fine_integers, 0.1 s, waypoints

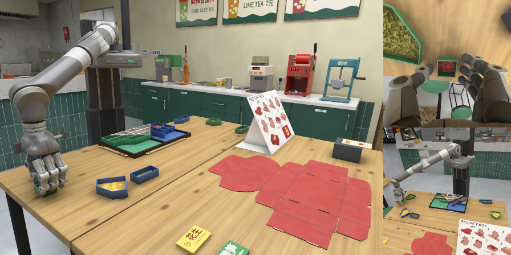R 667 -411 42, 2 1 -100, 91 41 3, 61, tips 0 -44 176, 30 41 179, 0 41 178, -30 41 178. Base. Camera 1525 -423 448, -79 55 -28, 56 83 2
66670,-41109,4172,16968,26250,323,6112,0,-4356,17625,3034,4073,17857,0,4086,17826,-3034,4080,17803,0,0,0

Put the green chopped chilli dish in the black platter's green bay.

66663,-41079,3974,16952,26231,344,6137,0,-4370,17618,3034,4095,17856,0,4058,17822,-3034,4042,17799,-35,0,6
